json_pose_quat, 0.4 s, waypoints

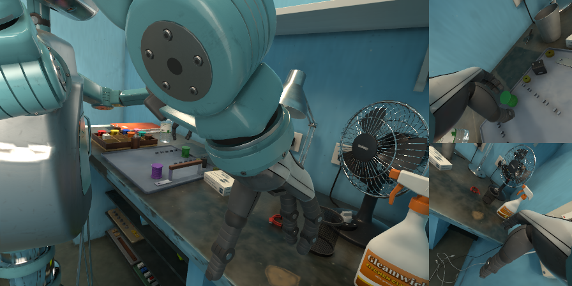R 302 -500 206, 0 0 -100, 100 0 0, 96, tips 15 -12 123, 21 106 124, 4 106 125. L 540 309 113, 1 2 -100, -100 -9 -2, 52, tips 16 -13 124, 21 -80 125, 4 -80 126. Base. Camera 134 -640 376, 51 82 -25, 86 -50 13
{"right": {"position": [0.302, -0.500, 0.206], "rotation": [0.000, -0.707, -0.707, 0.000], "gripper": 0.096, "thumb": [0.015, -0.012, 0.123], "index": [0.021, 0.106, 0.124], "middle": [0.004, 0.106, 0.125]}, "left": {"position": [0.540, 0.309, 0.113], "rotation": [0.011, -0.737, 0.676, 0.000], "gripper": 0.052, "thumb": [0.016, -0.013, 0.124], "index": [0.021, -0.080, 0.125], "middle": [0.004, -0.080, 0.126]}, "base": [0.000, 0.000, 0.000]}

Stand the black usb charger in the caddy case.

{"left": {"position": [0.592, 0.218, 0.109], "rotation": [0.004, -0.546, 0.838, -0.001], "middle": [0.004, -0.080, 0.125]}}
